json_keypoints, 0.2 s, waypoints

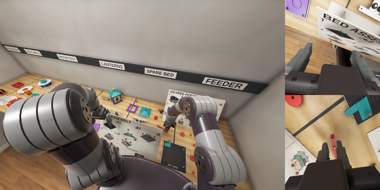R 437 -56 861, -1 -1 -100, -92 40 0, 21. L 236 350 1071, 1 1 -100, 21 -98 -1, 94. Base. Camera 21 27 1585, 69 22 -69, 30 -95 0
{"right": {"points": [438.2, -54.4, 981.0, 456.1, -63.7, 861.0, 418.9, -47.6, 861.0]}, "left": {"points": [235.4, 348.8, 1191.2, 248.4, 294.0, 1070.9, 224.1, 405.3, 1071.5]}, "base": [0.0, 0.0, 0.000]}

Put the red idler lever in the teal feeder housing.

{"right": {"points": [438.8, -51.4, 976.2, 457.4, -60.2, 856.3, 420.3, -43.9, 856.2]}, "left": {"points": [235.0, 348.2, 1191.4, 248.1, 293.5, 1071.1, 223.7, 404.9, 1071.8]}, "base": [-0.1, 0.0, 0.000]}
